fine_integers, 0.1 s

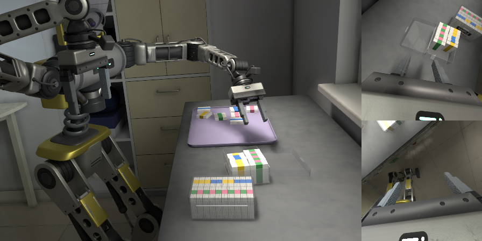R 317 -341 308, 0 0 -100, 0 -100 0, 110. L 587 123 118, 42 -56 -71, -80 -60 0, 55. Base. Camera 843 -973 518, -41 85 -33, 91 40 -8
31694,-34078,30828,31399,-8,-22,11000,58680,12253,11807,23550,-11730,9640,5538,0,0,0

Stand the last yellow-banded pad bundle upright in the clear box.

31684,-34085,30831,31400,-9,-10,11000,58681,12244,11797,23541,-11735,9636,5538,1,2,962
